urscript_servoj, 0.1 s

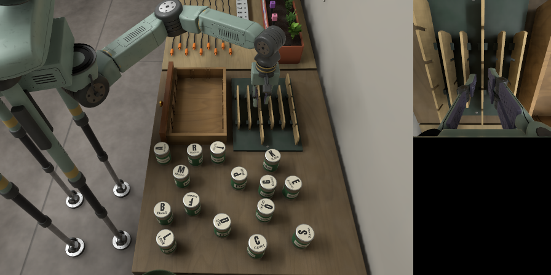R joints -38 99 83 87 82 97 53, 785 -58 72, 0 1 -100, -98 22 0, 24. Torso joints 562. Base. Camera 481 -780 930, 8 57 -82, 98 -19 -3
servoj([-0.6616, 1.7206, 1.4528, 1.5151, 1.4319, 1.6993, 0.9192])
rq_move(203)
set_torso([0.562])
set_base([0.000, 0.000, 0.0000])

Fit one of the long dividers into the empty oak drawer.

servoj([-0.6667, 1.6958, 1.4747, 1.5330, 1.4529, 1.6722, 0.9119])
rq_move(254)
